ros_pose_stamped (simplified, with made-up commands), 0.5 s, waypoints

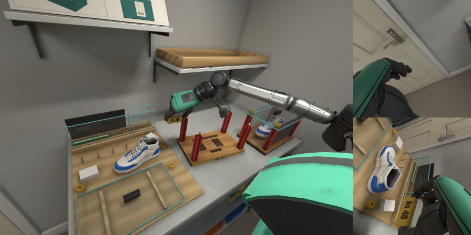R 490 -409 183, 48 -14 -86, 32 95 3, 36, tips 15 13 125, 16 83 125, 6 45 62, -10 43 56, -22 42 50. L 444 286 371, 0 0 -100, -100 0 0, 96, tips 15 12 123, 21 -106 124, 4 -106 125, -13 -107 122, -28 -104 102. Base. Head -42 26. Camera 128 -61 492, 61 -60 -52, -66 -75 9
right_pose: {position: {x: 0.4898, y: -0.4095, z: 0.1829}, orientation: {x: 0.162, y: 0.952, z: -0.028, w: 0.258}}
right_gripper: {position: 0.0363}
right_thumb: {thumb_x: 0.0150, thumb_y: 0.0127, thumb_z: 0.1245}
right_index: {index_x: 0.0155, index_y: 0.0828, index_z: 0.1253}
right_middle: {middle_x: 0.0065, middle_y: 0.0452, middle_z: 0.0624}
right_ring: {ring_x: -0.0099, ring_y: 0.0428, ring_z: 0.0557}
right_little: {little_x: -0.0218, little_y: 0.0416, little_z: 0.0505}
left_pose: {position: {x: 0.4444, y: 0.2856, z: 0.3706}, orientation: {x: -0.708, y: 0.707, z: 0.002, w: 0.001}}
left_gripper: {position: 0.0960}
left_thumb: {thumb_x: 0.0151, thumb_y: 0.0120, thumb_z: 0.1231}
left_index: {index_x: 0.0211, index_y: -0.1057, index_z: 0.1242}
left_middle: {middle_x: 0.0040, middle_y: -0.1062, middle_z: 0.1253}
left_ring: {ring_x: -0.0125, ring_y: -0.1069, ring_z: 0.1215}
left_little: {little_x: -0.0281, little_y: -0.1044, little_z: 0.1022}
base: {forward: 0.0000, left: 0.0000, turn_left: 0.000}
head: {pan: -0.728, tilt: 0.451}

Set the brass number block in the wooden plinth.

right_pose: {position: {x: 0.4175, y: -0.5112, z: 0.1643}, orientation: {x: 0.166, y: 0.935, z: -0.024, w: 0.311}}
right_gripper: {position: 0.0210}
right_thumb: {thumb_x: 0.0162, thumb_y: 0.0243, thumb_z: 0.1236}
right_index: {index_x: 0.0162, index_y: 0.0722, index_z: 0.1248}
right_middle: {middle_x: 0.0065, middle_y: 0.0452, middle_z: 0.0623}
right_ring: {ring_x: -0.0100, ring_y: 0.0432, ring_z: 0.0556}
right_little: {little_x: -0.0214, little_y: 0.0417, little_z: 0.0504}
left_pose: {position: {x: 0.4446, y: 0.2855, z: 0.3706}, orientation: {x: -0.708, y: 0.707, z: 0.002, w: 0.002}}
